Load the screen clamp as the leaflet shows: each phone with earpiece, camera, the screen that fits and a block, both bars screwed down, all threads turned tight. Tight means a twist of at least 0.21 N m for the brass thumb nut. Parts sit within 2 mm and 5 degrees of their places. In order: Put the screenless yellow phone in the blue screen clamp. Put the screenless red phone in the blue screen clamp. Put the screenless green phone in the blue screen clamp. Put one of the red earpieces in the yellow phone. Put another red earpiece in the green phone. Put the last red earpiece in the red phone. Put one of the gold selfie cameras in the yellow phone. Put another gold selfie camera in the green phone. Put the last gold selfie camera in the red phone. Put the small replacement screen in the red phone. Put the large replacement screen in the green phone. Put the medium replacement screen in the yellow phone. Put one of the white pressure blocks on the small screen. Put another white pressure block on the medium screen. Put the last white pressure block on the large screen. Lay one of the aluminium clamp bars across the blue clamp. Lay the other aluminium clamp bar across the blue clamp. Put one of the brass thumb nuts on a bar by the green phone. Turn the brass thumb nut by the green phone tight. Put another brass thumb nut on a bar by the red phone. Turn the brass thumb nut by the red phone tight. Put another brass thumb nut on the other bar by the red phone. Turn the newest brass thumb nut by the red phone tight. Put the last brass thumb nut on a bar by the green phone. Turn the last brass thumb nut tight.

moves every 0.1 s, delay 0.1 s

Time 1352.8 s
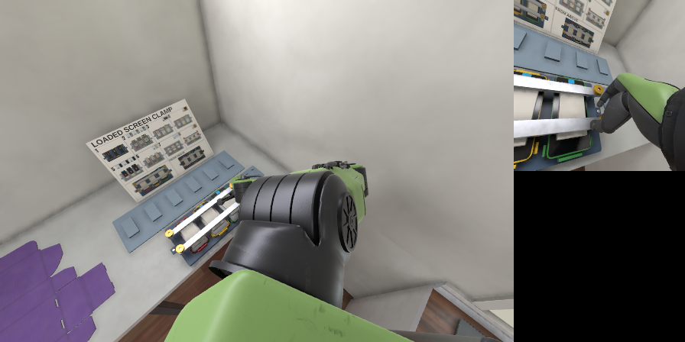C553 R480672348500600500476500597018t514524624i515569626m506544574r490540566e558600318 E432553

R519500487498500500500t500499500
R529499497499500499500t498498500
R530500505500500498500
R529502512501501497500
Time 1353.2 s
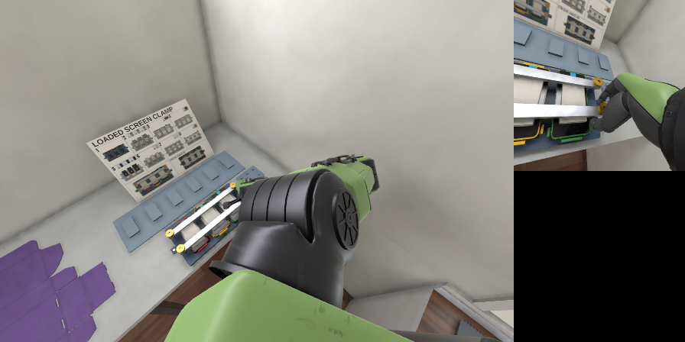C553 R487671345500600498475502597022t515524624i518579627m506544574r490540566e562595319 E432553

R518501515501501500500i498487498
R503500520502501502500i499492498
R488500518503500502500i500499500
R477500510503500501500
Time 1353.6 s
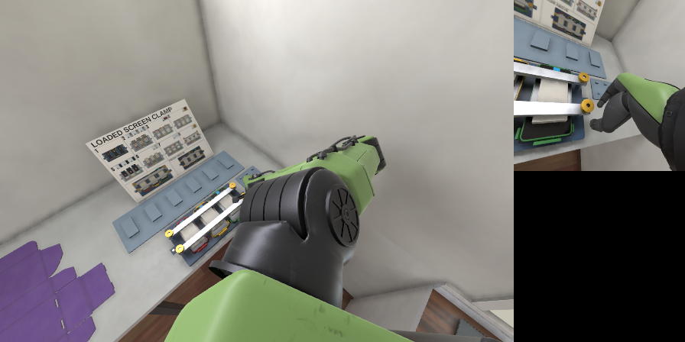C553 R491672352499600500476500597017t515524624i515567625m506544574r490540566e562585326 E432553

R473500500
R472499492500500500500t504502500
R476498486499500500500t509507500
R486499480497500500500t511511500
